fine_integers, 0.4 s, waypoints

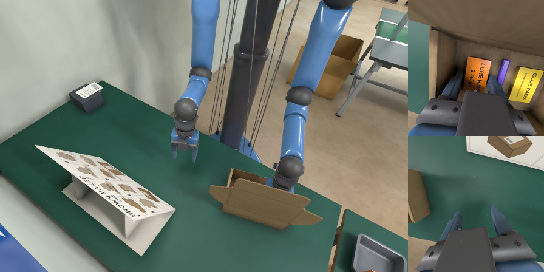R 469 -215 123, 17 0 -99, 0 -100 0, 66. L 559 148 20, 17 -2 -98, -13 -99 0, 59. Base. Camera 933 -99 841, -63 -6 -78, -16 99 5
46877,-21492,12270,-31294,-9,-2653,6642,55891,14782,2014,31138,-1970,2728,5931,0,0,0

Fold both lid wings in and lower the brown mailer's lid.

47562,-21206,12296,-31131,903,-2338,6642,55902,14781,3026,31141,-1969,2754,5931,-13,-11,0
